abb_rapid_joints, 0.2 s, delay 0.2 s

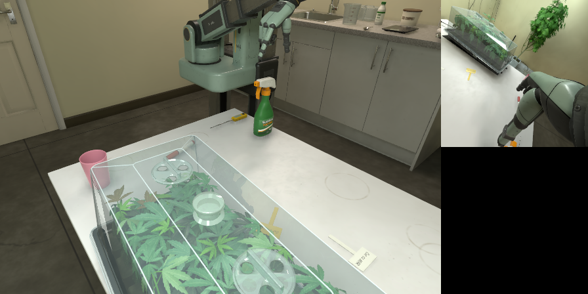R joints -86 114 64 145 -39 -106 72, 203 571 345, 0 0 -100, 100 0 0, 72, tips 15 -12 123, 15 105 124, 6 43 76, -10 39 68. Torso joints 532. Camera 886 1164 566, -53 -66 -53, -78 63 0
MoveAbsJ [-85.6,113.8,64.0,144.9,-38.8,-106.3,71.8], vmax, fine, tool0;
g_MoveTo 71.7;
Set_thumb [15.1,-12.3,123.0];
Set_index [15.3,105.4,123.8];
Set_middle [5.9,43.4,75.8];
Set_ring [-10.1,39.3,67.8];
Set_torso [532.5];

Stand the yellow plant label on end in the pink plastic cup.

MoveAbsJ [-82.7,110.2,68.1,148.5,-36.1,-98.4,71.0], vmax, fine, tool0;
g_MoveTo 52.7;
Set_thumb [15.2,1.8,123.9];
Set_index [15.3,90.9,124.9];
Set_middle [5.9,43.5,74.0];
Set_ring [-10.2,40.1,66.1];
